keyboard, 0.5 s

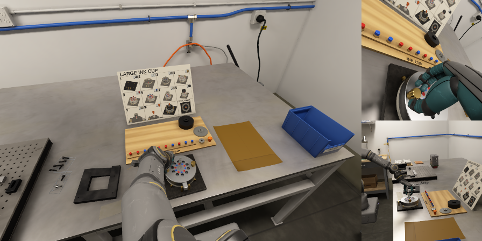R -53 584 395, 0 100 -1, 35 0 94, 24, tips 12 21 104, 20 58 105, 5 58 105. Base. Camera 660, 0 65 76, 100 0 0

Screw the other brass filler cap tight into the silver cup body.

> w1 q28
